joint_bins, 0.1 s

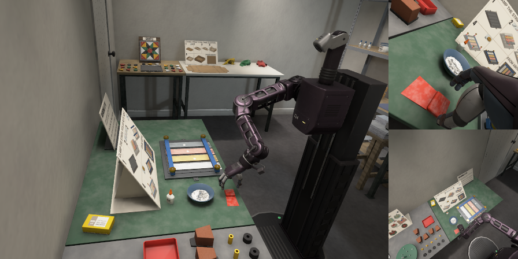R joints 77 -4 -111 86 41 -81 109, 472 134 46, 1 -2 -100, 100 -8 1, 56, tips 13 5 104, 20 74 106, 6 73 105, -9 34 55, -18 33 49. Torso joints 686. Base. Camera 848 950 765, -21 -86 -46, -98 20 7

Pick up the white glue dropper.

136 128 127 132 135 128 130 178 128 128 128 128 128 128 128 128 128 128 128 128 128 128 128 129 128 128 128
